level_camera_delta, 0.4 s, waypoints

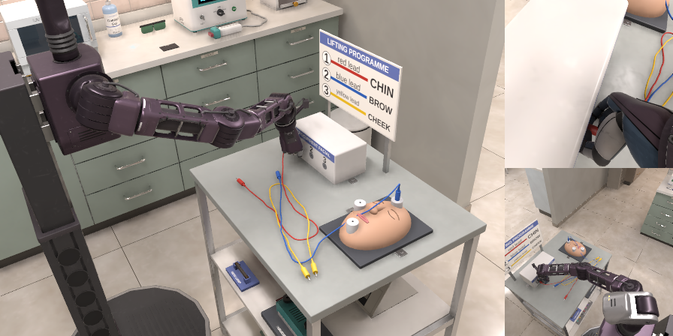R 71 901 1383, 4 75 67, 25 64 -73, 2, tips 13 27 89, 16 46 92, 6 38 52, -8 36 47, -18 35 43. Base. Camera 938, -4 57 82, 100 8 0

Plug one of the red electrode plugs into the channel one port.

R508499506499504502498t503516492i504483488m500500500r500500500l501499501 B500500500
